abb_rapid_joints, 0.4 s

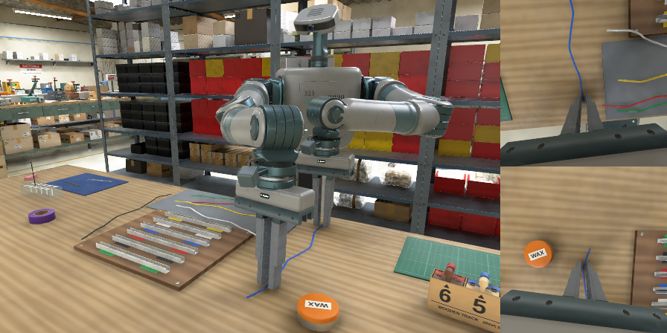R joints 83 17 -61 30 -120 94 -125, 841 -327 15, 5 -5 -100, -72 -69 0, 13. L joints 84 -6 -82 72 -99 96 41, 606 -156 12, 0 0 -100, -58 -81 0, 13. Torso joints 615. Camera 1369 -421 350, -96 11 -25, 12 99 -1
T_ROB_R: MoveAbsJ [83.0,17.2,-61.4,30.2,-120.1,94.5,-124.5], vmax, fine, tool0;
T_ROB_R: g_MoveTo 13.1;
T_ROB_L: MoveAbsJ [83.8,-5.8,-82.5,71.6,-98.6,95.7,40.8], vmax, fine, tool0;
T_ROB_L: g_MoveTo 12.7;
Set_torso [614.8];

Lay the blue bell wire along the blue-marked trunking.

T_ROB_R: MoveAbsJ [82.7,17.0,-61.6,29.4,-120.1,93.9,-124.8], vmax, fine, tool0;
T_ROB_L: MoveAbsJ [83.4,-5.7,-82.8,71.7,-99.0,95.2,40.8], vmax, fine, tool0;
